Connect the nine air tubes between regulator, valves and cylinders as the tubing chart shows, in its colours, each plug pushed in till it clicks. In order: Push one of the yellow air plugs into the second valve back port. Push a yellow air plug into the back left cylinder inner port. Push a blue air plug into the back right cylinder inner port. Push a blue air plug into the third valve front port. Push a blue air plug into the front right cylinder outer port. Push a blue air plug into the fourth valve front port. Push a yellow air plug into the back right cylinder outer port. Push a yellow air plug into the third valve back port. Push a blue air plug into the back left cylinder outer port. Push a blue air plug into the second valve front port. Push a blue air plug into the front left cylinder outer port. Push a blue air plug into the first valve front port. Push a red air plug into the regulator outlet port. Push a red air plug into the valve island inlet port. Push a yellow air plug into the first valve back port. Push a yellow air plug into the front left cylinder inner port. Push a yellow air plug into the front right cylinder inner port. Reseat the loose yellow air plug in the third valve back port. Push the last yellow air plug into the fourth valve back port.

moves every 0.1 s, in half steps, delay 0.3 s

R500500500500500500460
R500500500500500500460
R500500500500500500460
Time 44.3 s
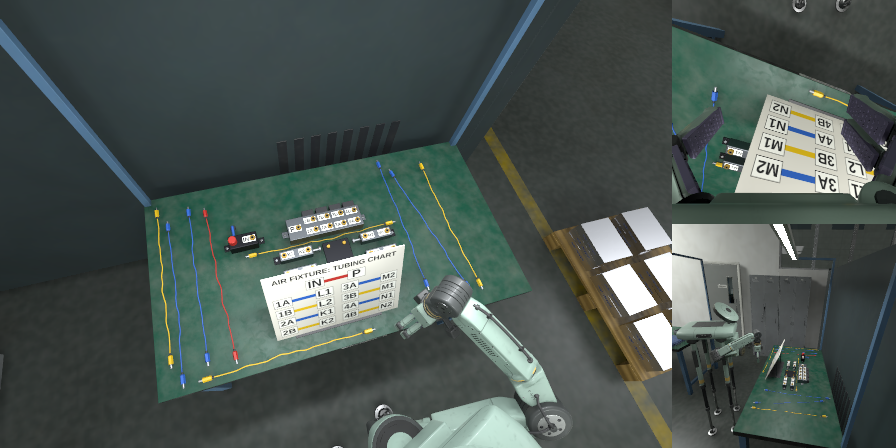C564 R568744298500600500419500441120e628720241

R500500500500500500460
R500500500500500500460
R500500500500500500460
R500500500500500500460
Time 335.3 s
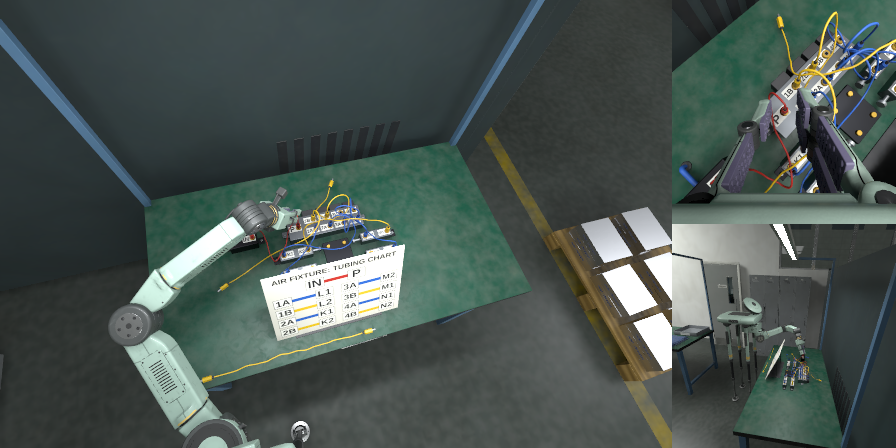C564 R472749378533582546588491454027e389718286

R433472437479464497500e473502474
R436476436479464497500e472494468
R436480436480464496500
R439484436480464496500
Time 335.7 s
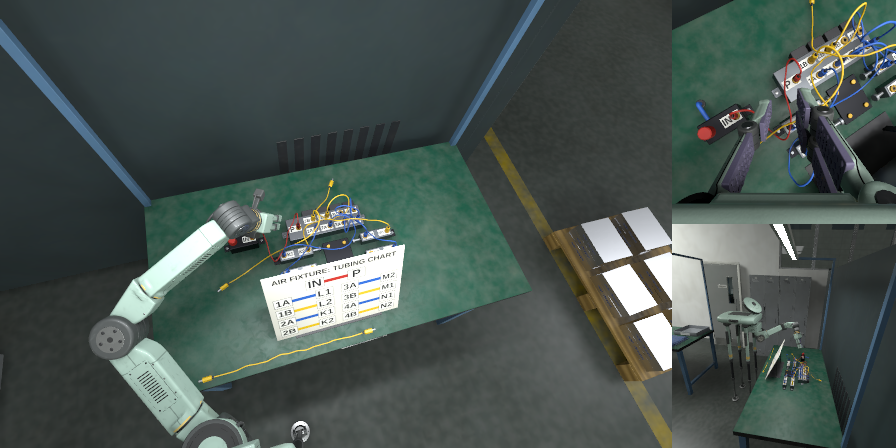C564 R458740365523589540596485478027e383718281

R439486439480464496500
R441488440481464494500
R441490440481462494500
R441492440484462494500
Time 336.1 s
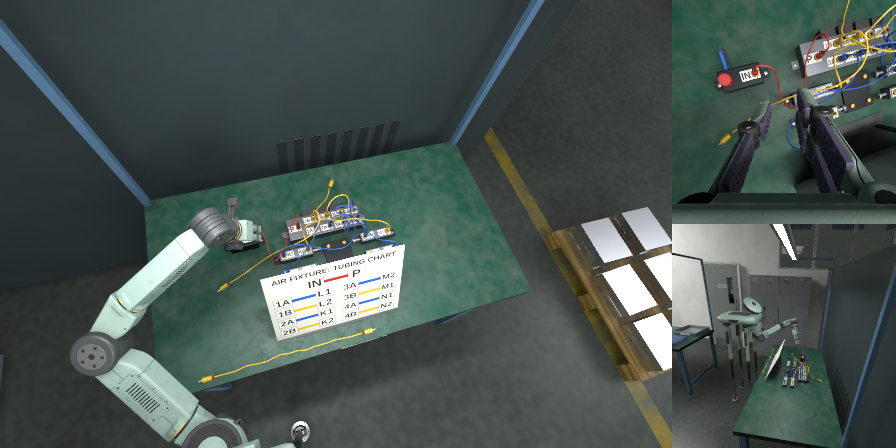C564 R447737353517592534598481502027e378716274

R442494442484462494500
R444496443484462494500
R445496444484462494500
R445498444485462493500
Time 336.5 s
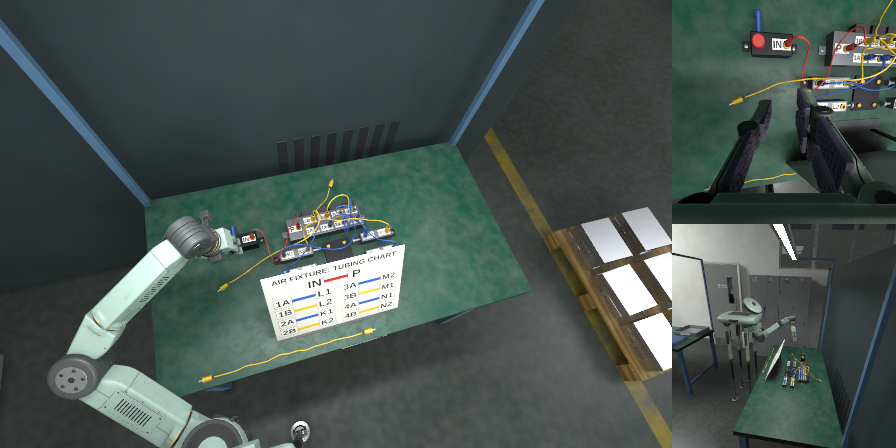C564 R433734340513596526592478533027e370712259

R447500446485462493500
R448500450487464491500
R447500451488464492500
R447502451488462492500e485506444
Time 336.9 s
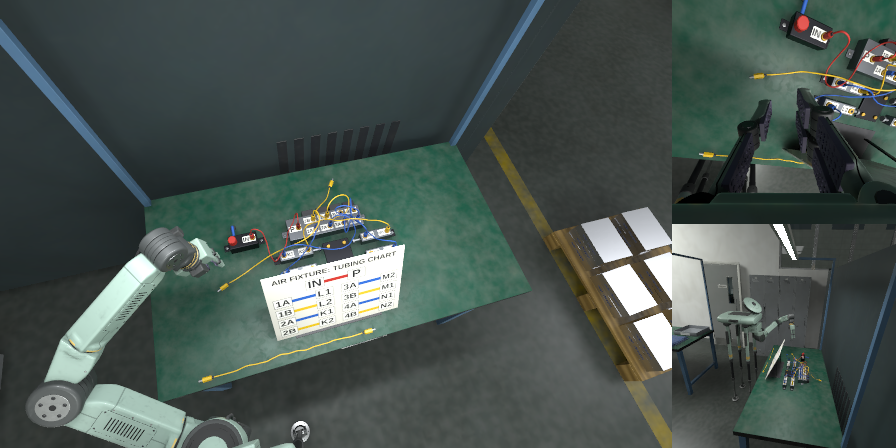C564 R423734329511597520580479556027e367711250

R449502453488462492500
R450504454489464491500
R450504454489462491500
R452504455489462491500
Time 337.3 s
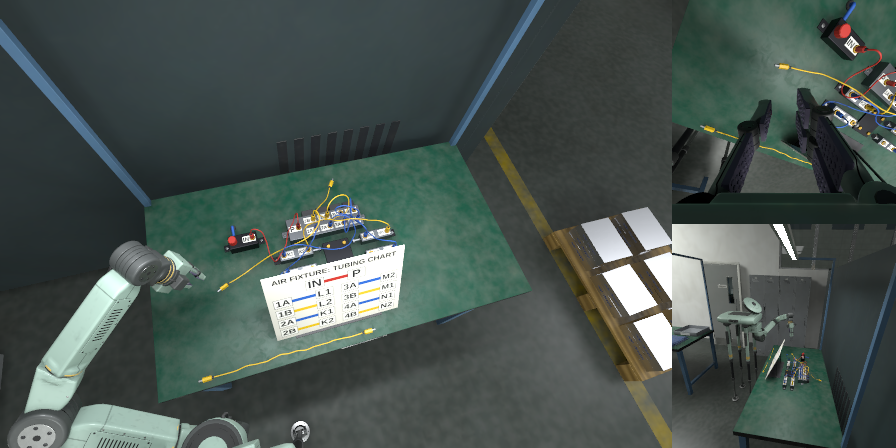C564 R411734318513598515558480579027e362712235

R452506458489462491500
R452508458491462489500
R452508458492462491500
R450508460492462491500
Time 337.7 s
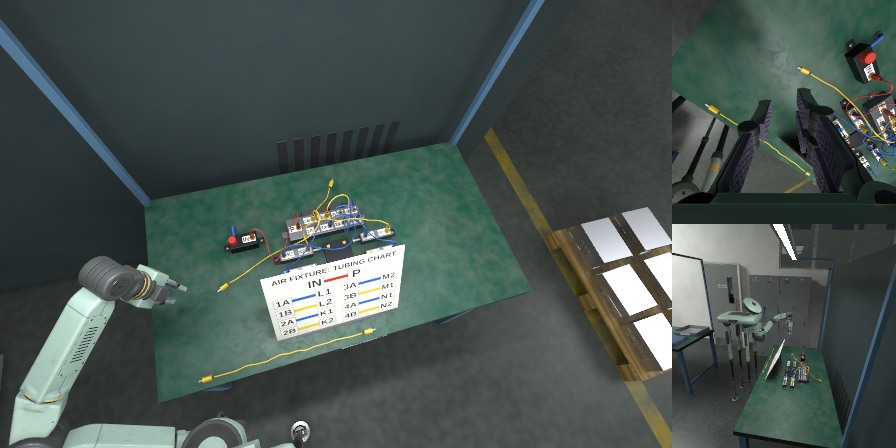C564 R400735308516598512532483593027e361713223

R452508461494462489500
R451510462494462489500
R451510462494462489500
R451510465495462488500
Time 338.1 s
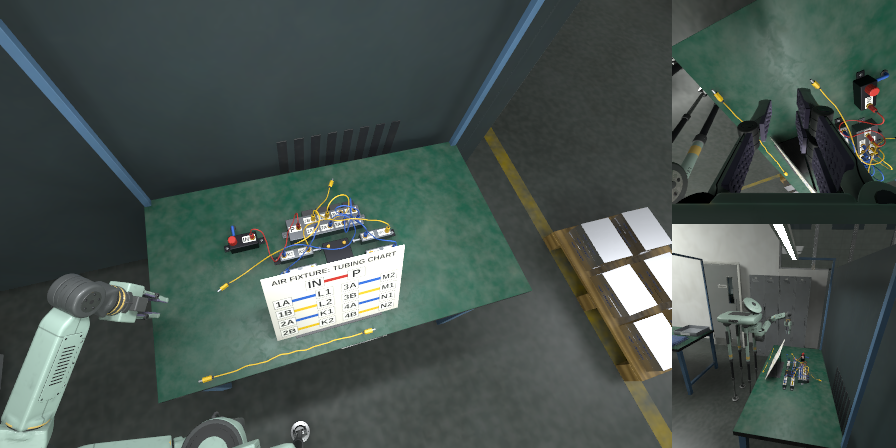C564 R390736299520597512504487599027e361714210

R452512466496462486500e504520450
R452514466498462487500e505520451
R451516468498462487500e507520453
R451516474499462489500
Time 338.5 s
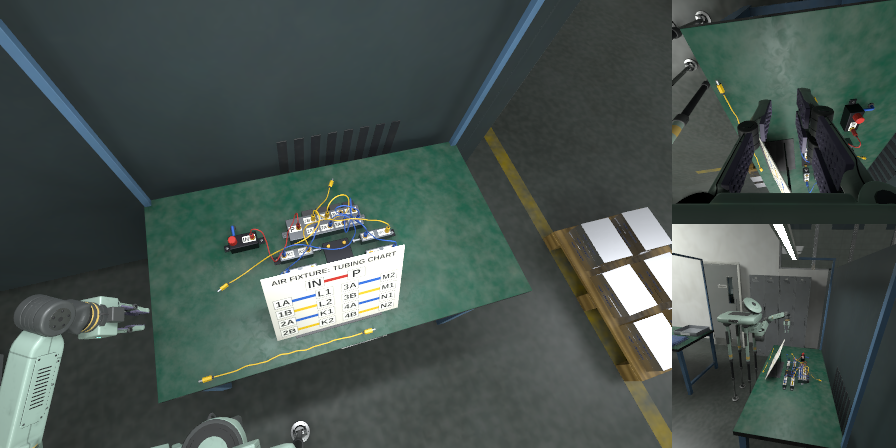C564 R380738292525596515476491597027e362717199

R449520477499462489500
R450522481499464489500
R451524486502462489500
R463520497502470491500
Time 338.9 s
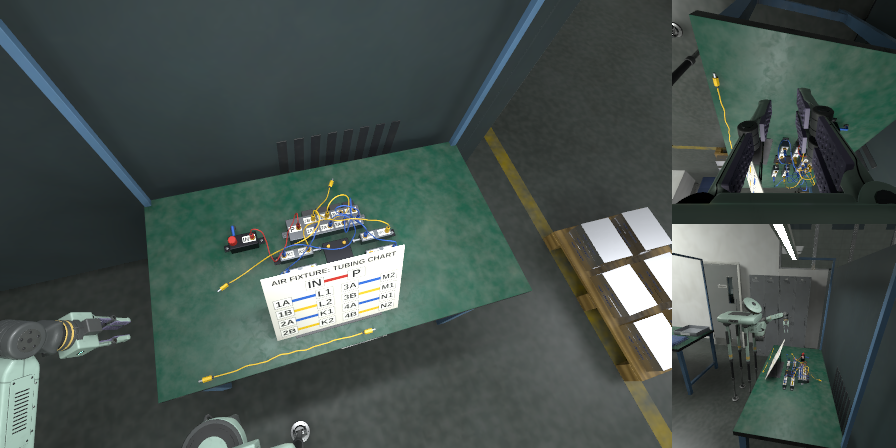C564 R370742286529593521450496586027e364721190

R475518505501478493500
R488510505500488497500
hold
hold
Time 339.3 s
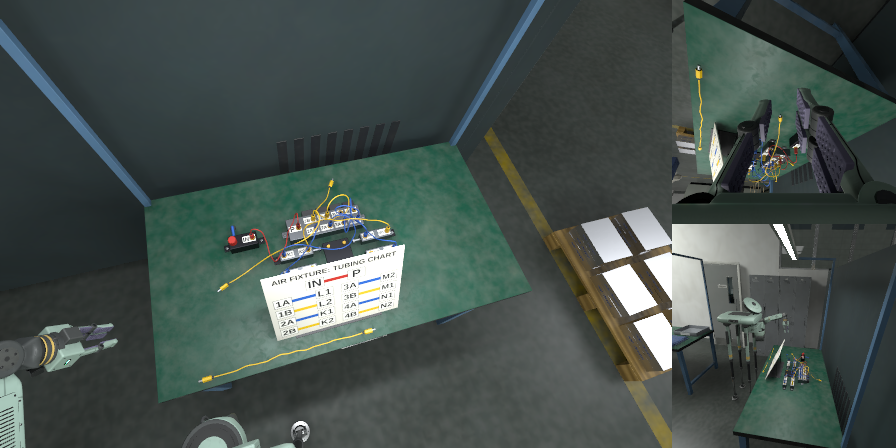C564 R361746284530591529431500572027e365724185

hold
hold
B500498500
B500493500
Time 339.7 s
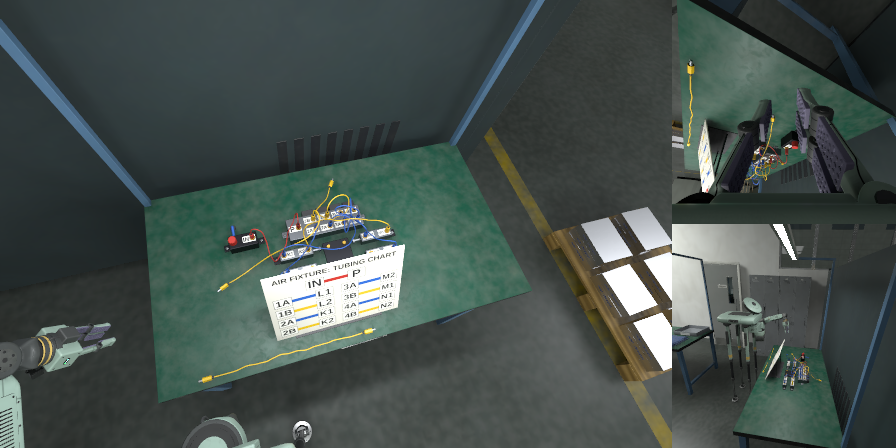C564 R360747284530591530428500569027e365724185

B501488500
B501483500
B501478500
B501473500
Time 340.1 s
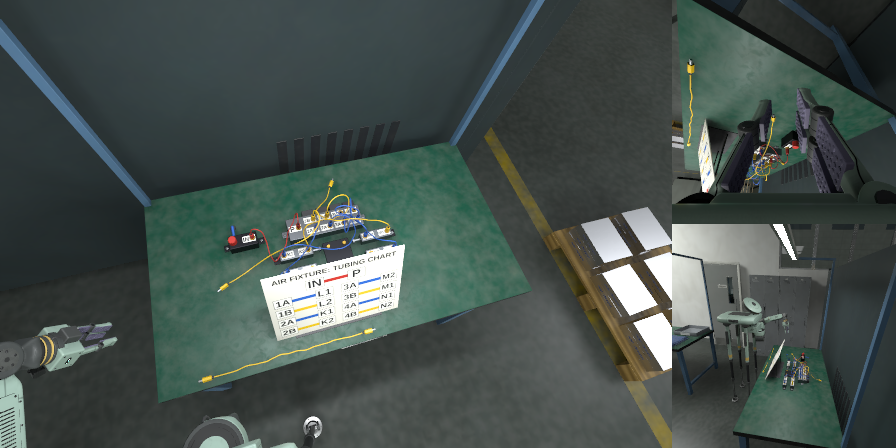C564 R361747285530591530428500570027e366724185

B501469500
B501466499
B501463499
B501460500
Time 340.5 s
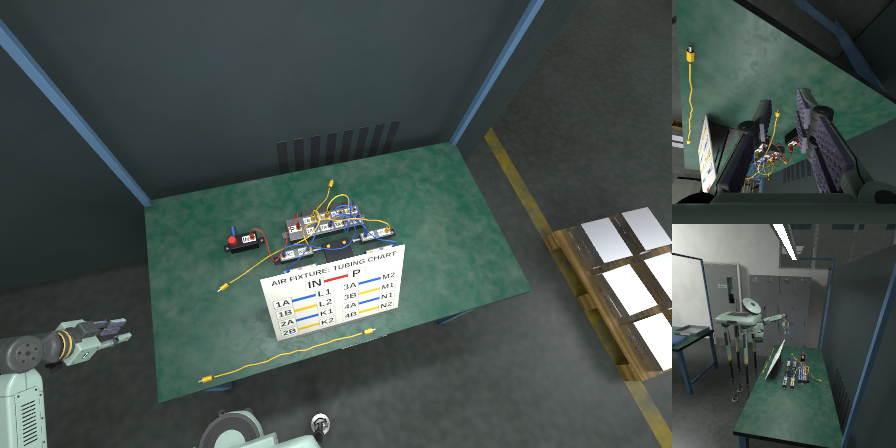C564 R372747288530591530428500570027e377724189

B502457500
B502456500
B502455500
B501455500
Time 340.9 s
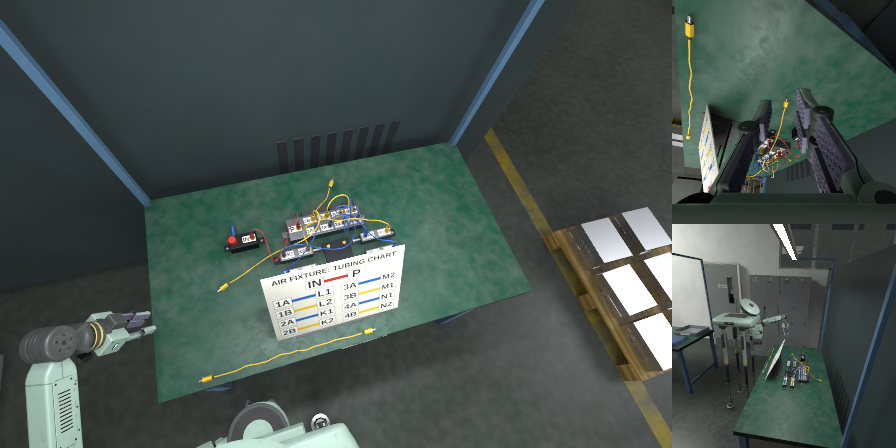C564 R388747293530591530428500570027e393724194

B501455500
B502457500
B502458500
B502459499
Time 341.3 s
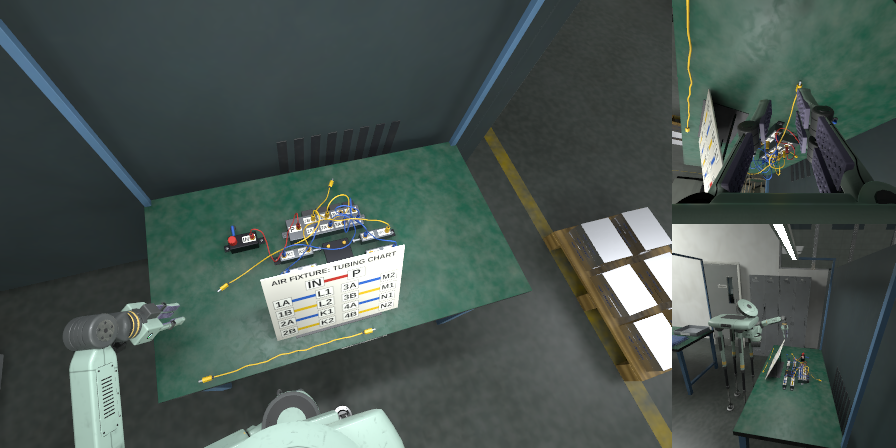C564 R404747299530591530428500570027e406724198

B501462499
B501464500
B501468500
B501472500
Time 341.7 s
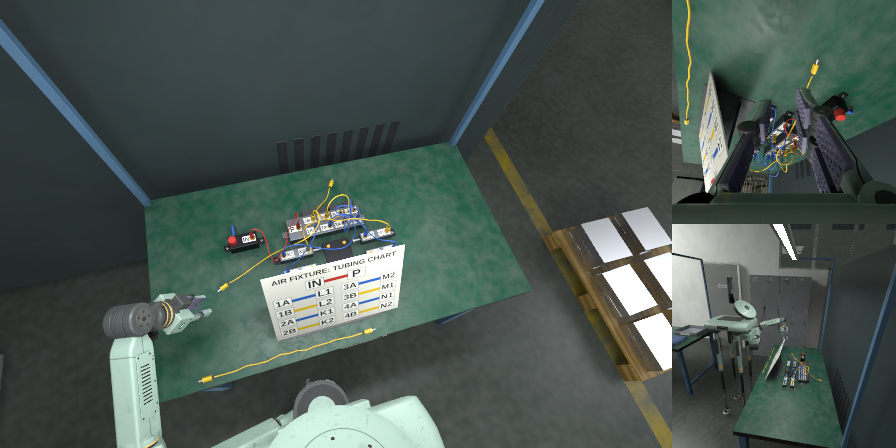C564 R422747305530591530428500570027e427724205

B501477500
B501482500
B500487500
B500491500
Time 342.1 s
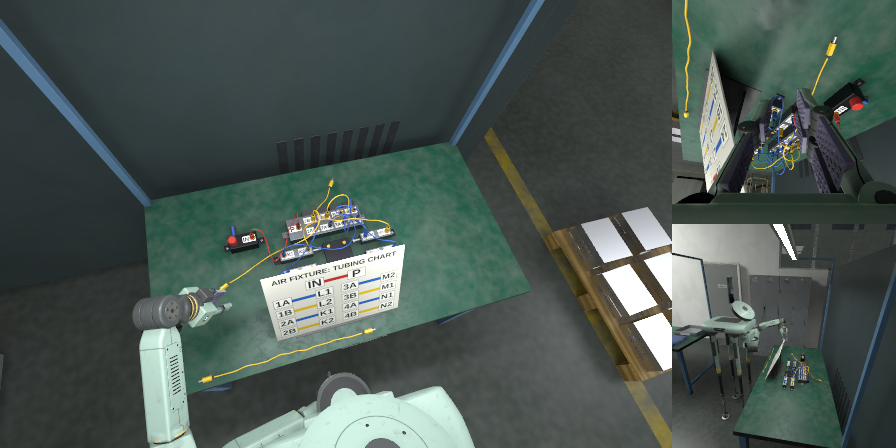C564 R434747308529591530428500570027e438724209

hold
hold
hold
hold
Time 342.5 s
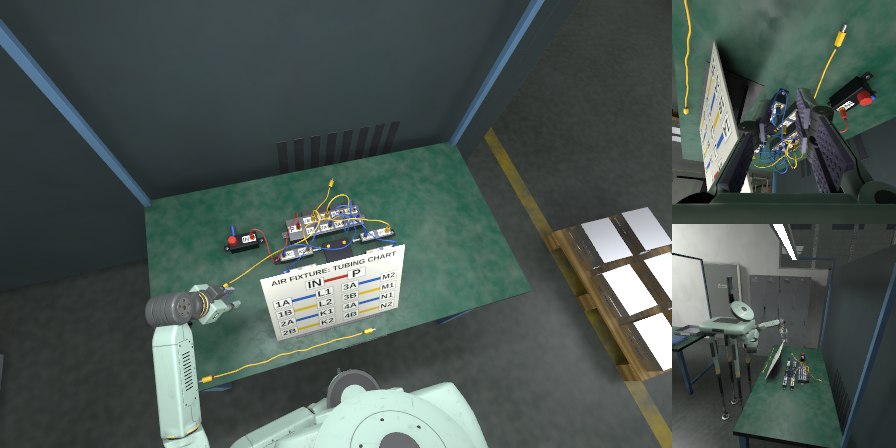C564 R438747310529591530428500570027e442724210

hold
R497494503499516504500
R493488505498532506500
R492486506496540507500
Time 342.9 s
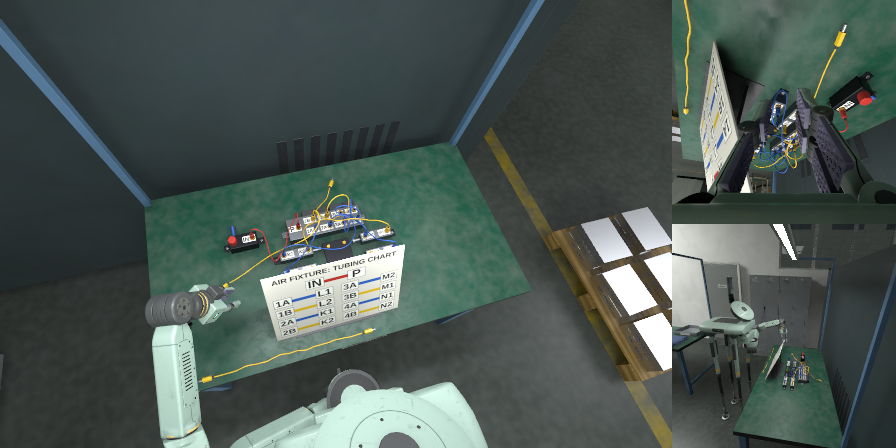C564 R438747309530591530428500570027e442724210

R492488506496540507500
R490488505498540509500
R488490505499540510500
R486492507501538508500
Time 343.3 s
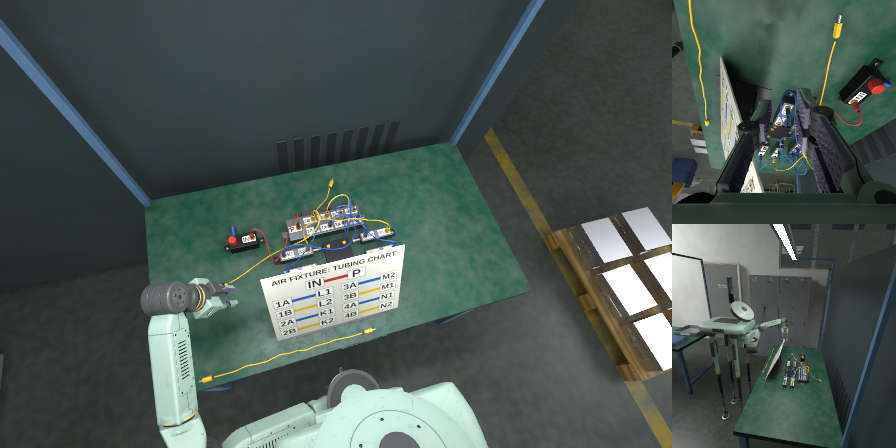C564 R436745311532593520448499586027e439723218

R486494507501540508500e501476530
R485498505501540508500e503474524
R485500505501540508500
R482502506501540508500e496496526
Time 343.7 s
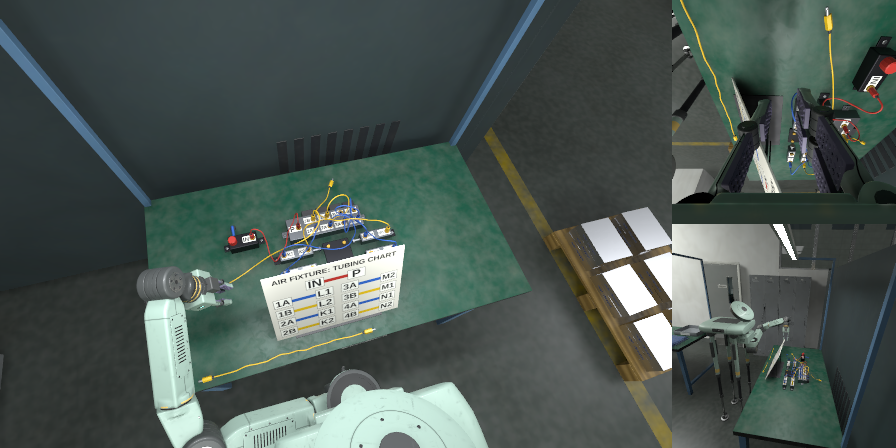C564 R433743312531595511475496597027e438721225

R482506506502538510500e503484518
R483506504503538508500e502486515
R483508504503540508500
R482510506505540507500
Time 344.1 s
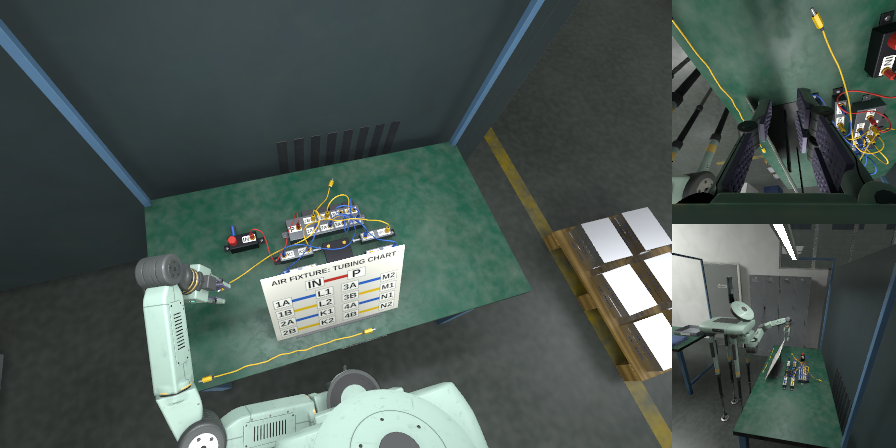C564 R430743313527596504503495600027e438718230

R483512504505538507500e498502509
R483512504506540505500e503488505
R483512504506540505500e501494508
R483514504506538505500e495508509
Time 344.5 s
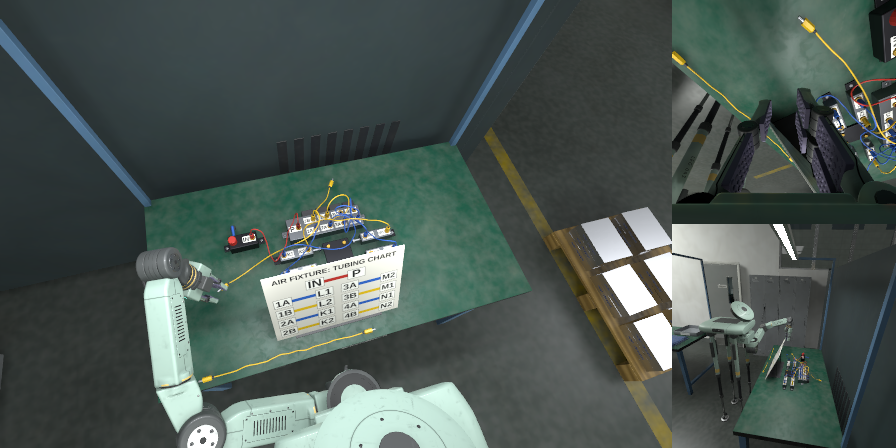C564 R426745314523597500532493594027e437719233

R483516504506540505500e498502506
R483516504506540502500e503492503
R483518504506540502500e499500507
R483520504506540500500e495514506
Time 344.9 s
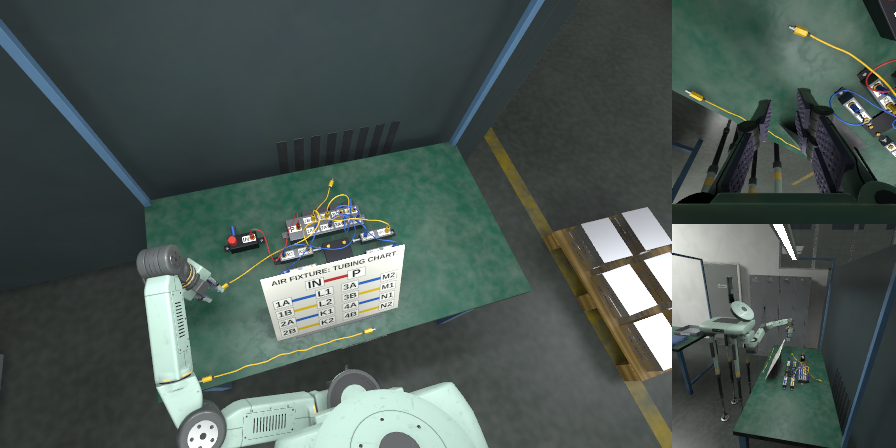C564 R423748315519598498558490581027e437718235

R483520504506540500500e492518509
R483520504506540500500e498502509
R483522507504540498500e501496511
R485522508503540497500
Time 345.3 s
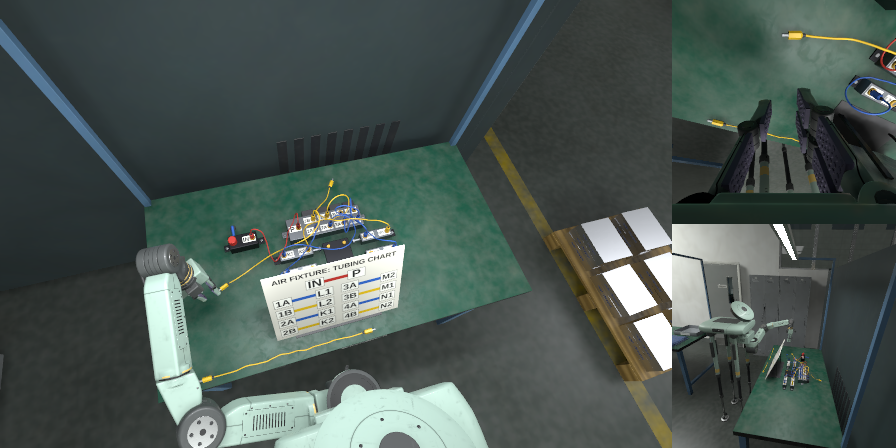C564 R419752315518598496579488560027e436720236

R485522508503540497500
R483524507503540497500e497500519
R485524508500540497500e501494520
R486524509498540496500e498502527
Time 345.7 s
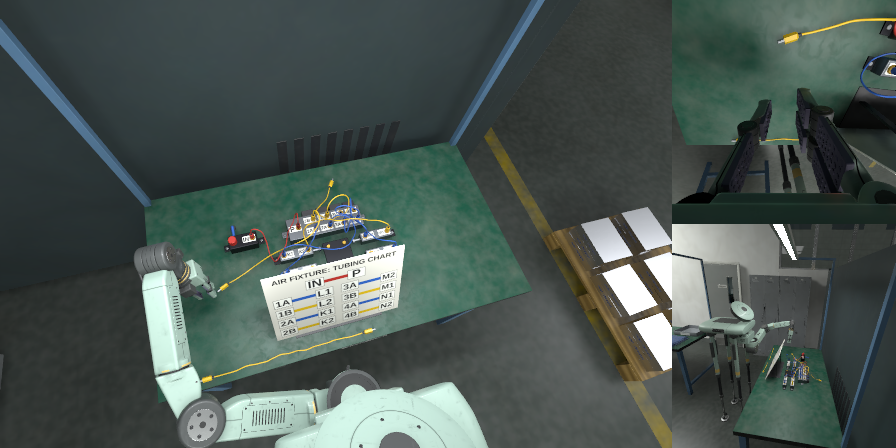C564 R416757317519598493592485535027e435721239

R488526511498540496500e493512529
R488528511497538495500e499500528
R491528511494540495500e502496534
R491528513493538496500e501502538
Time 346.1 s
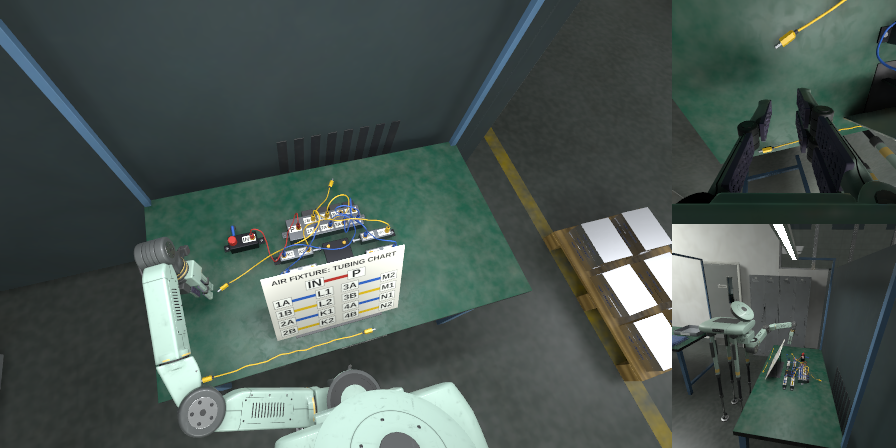C564 R413761319519597488598482510027e435721243

R493530515493540496500e503500540
R495530515490538496500e506492542
R498528517489538498500e506496545
R503530518487538499500
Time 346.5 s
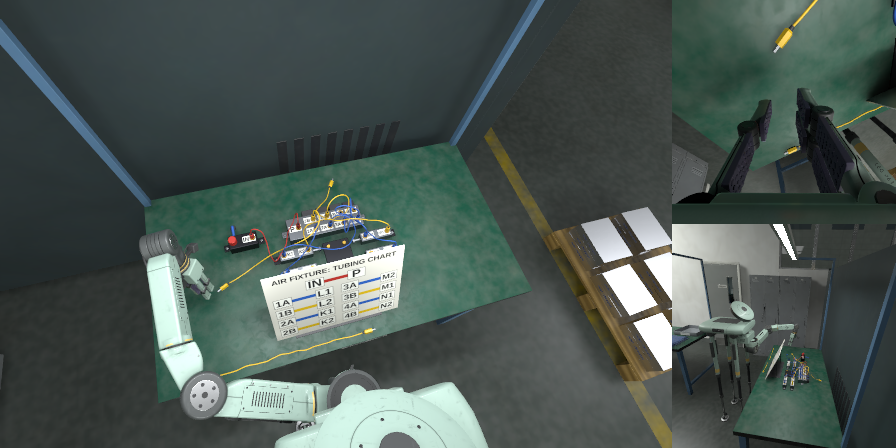C564 R411767321518596479596478484027e435722251

R504532520487538499500
R509530521486538501500e510494546
R513526522485536502500e515486547
R520524523482536506500
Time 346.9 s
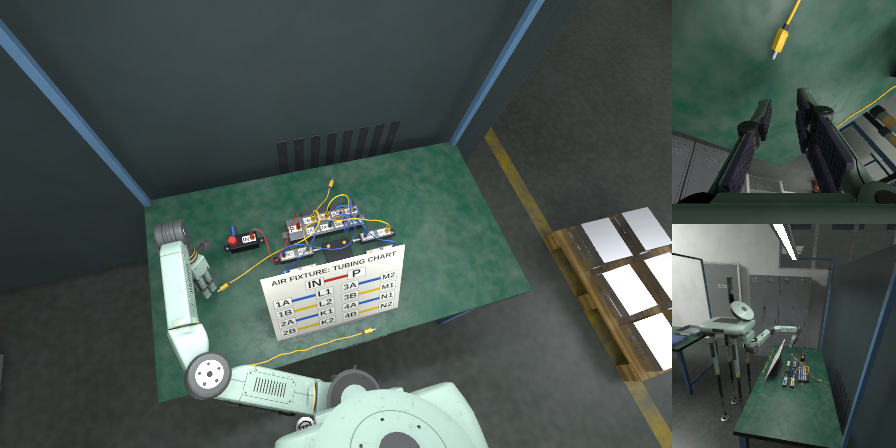C564 R411774324512593466588474460027e436722260

R524524524482536506500
R527522524481536507500
R530518523482534508500
R528514519485528508500
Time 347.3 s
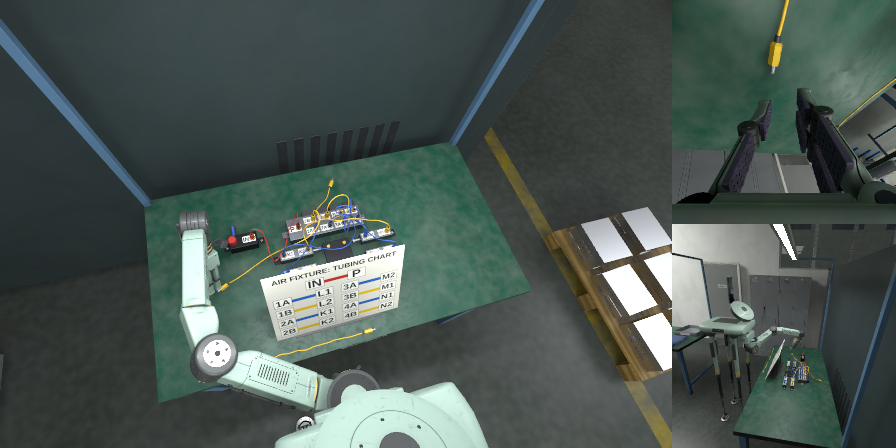C564 R415780330498588452573468440027e438721272

R522508514489520506500
R512504508
hold
R500500500
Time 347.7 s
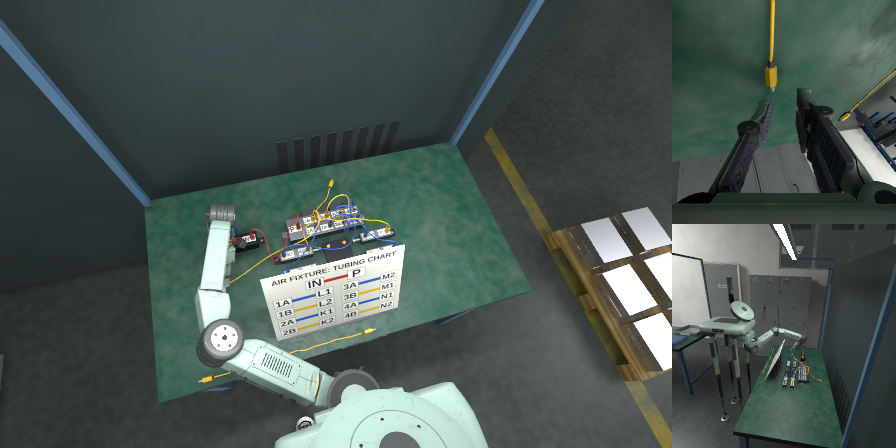C564 R420783333484582445562465430027e440721277

hold
R502504501
R500526503498500496500e505498512
R500546503497500495500e506506521
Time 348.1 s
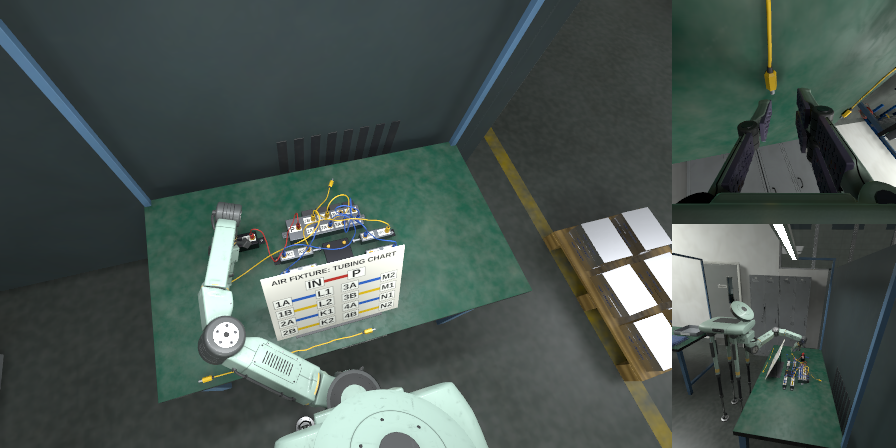C564 R421783334482581444561464429027e441721279

R500546503e501514514
R502536501498500499500e498516506
R500522500
R500516500
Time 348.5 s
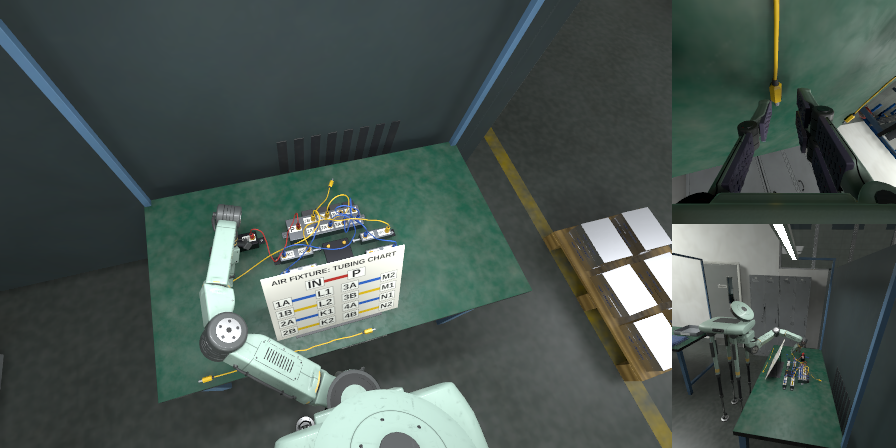C564 R421789335484580443560462430027e442722281

R500510500
hold
R501510498500500497473
hold
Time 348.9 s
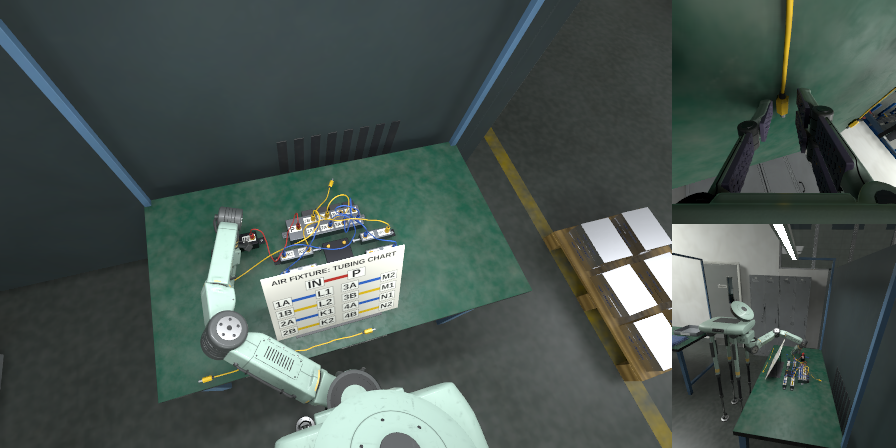C564 R421793335484580442560462430026e442724283

hold
hold
hold
hold
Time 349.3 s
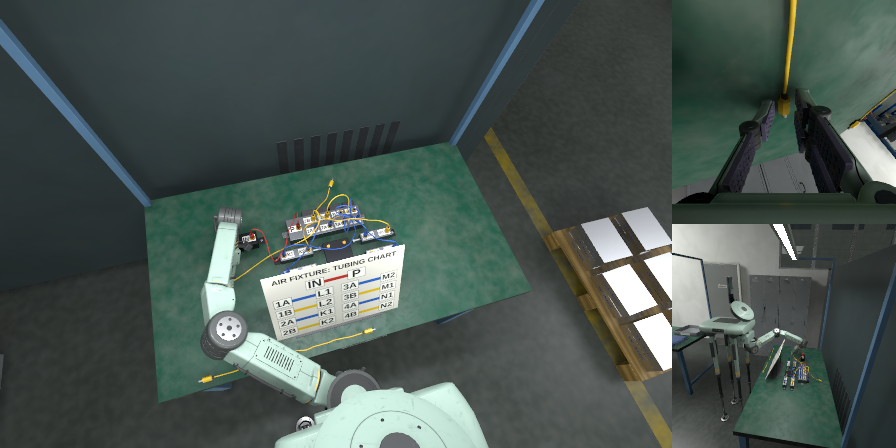C564 R421793335484581443560462430017e441724283

hold
hold
hold
hold
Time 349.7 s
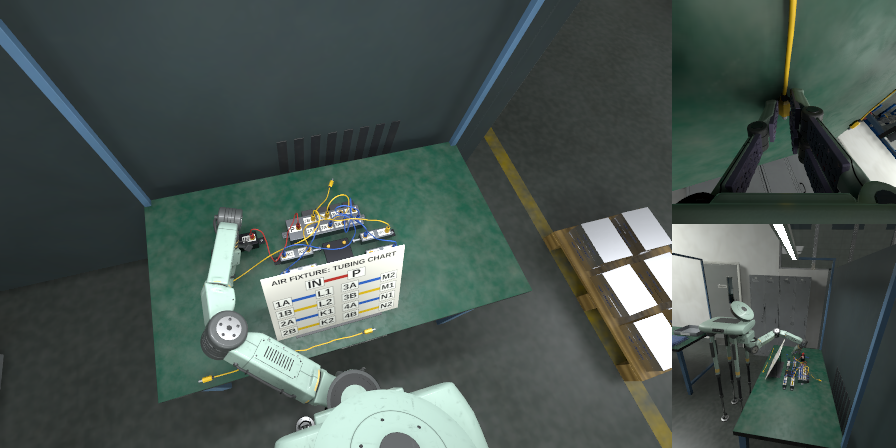C564 R421794335484580443560461430012e441724283

R500494497
R500482497
R500460497
R500446500503500500500
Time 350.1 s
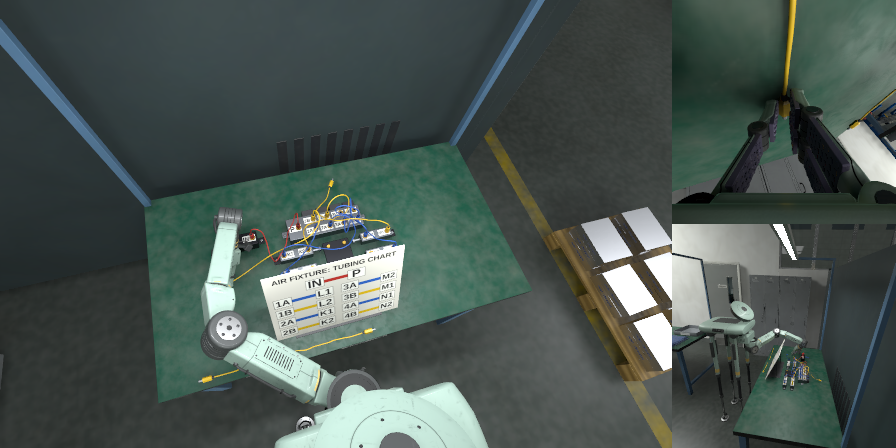C564 R421793335485580442560461430012e441724282

R500442500512498492500
R500446497521498482500
R500446494529498475500
R503448497529500475500
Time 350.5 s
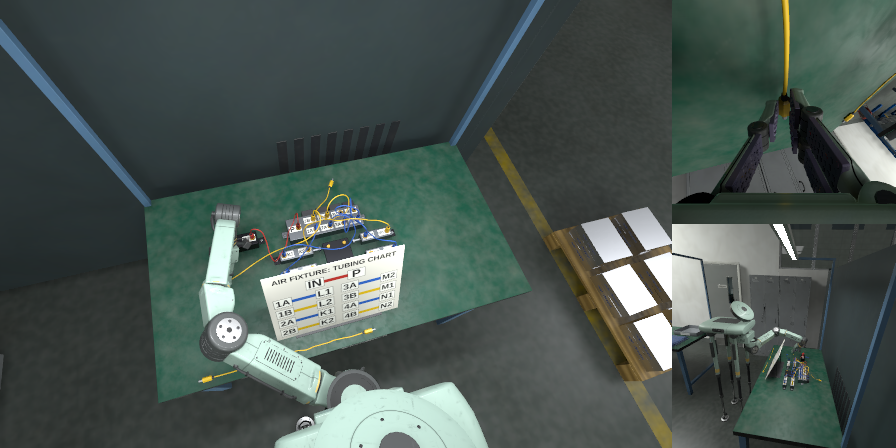C564 R421784335486583445559463429012e442719280

R506448500529500475500
R509448502528500474500
R511448502526500473500
R516448503526502473500
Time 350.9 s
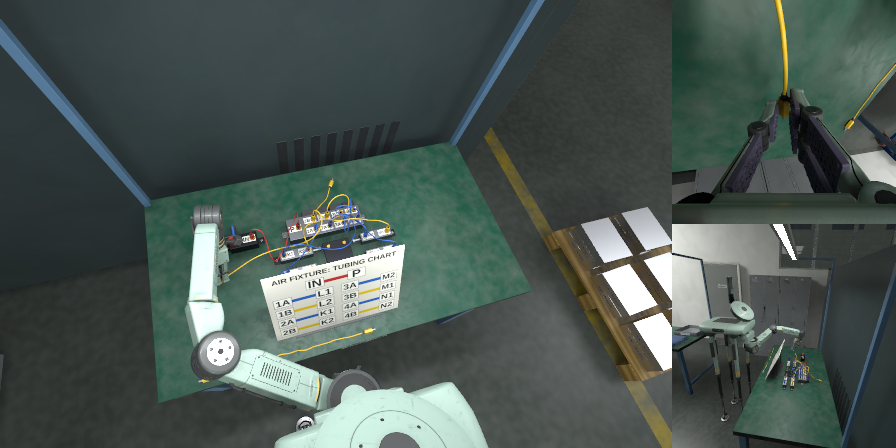C564 R422773334502593464553469421012e440715268

R522450506525502471500
R526452507526502470500
R530454508523504470500
R536456510523504470500
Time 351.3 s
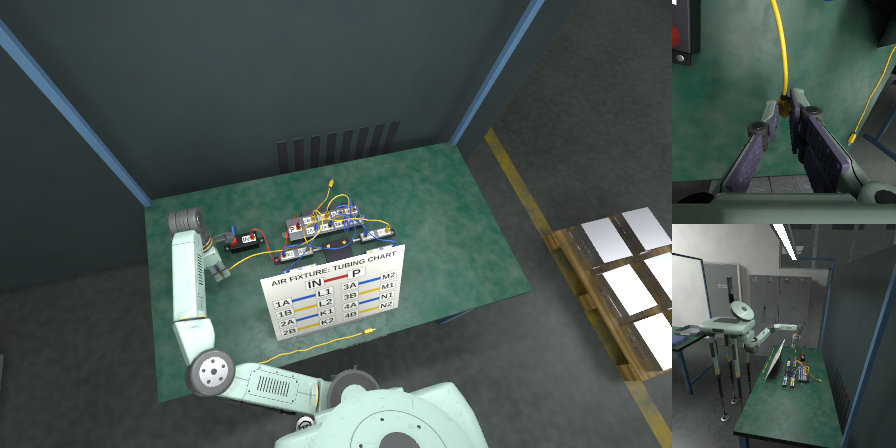C564 R425761335520596483547475415012e438715260

R545456512523506470500
R551462515523506470500
R558464519523506467500
R565470520522506466500e489528488
